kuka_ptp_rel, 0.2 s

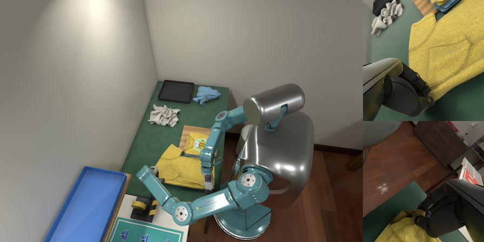R joints 56 -5 -86 91 63 -62 -24, 251 182 38, 0 0 -100, -39 92 0, 0, tips 16 44 121, 22 56 125, 4 53 124. L joints 64 39 -61 68 80 -69 -45, 557 265 41, -10 22 -97, -41 88 24, 0, tips 17 -40 123, 22 -56 125, 5 -53 124. Torso joints 297. Base. Camera 164 594 1195, 30 -54 -78, -90 -43 -5

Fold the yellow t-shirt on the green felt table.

R: PTP_REL {A1 -0.40, A2 -0.04, A3 -0.30, A4 -0.70, A5 -0.14, A6 0.53, A7 -0.56}
L: PTP_REL {A1 -1.56, A2 0.47, A3 1.15, A4 -0.56, A5 1.46, A6 1.89, A7 -2.26}
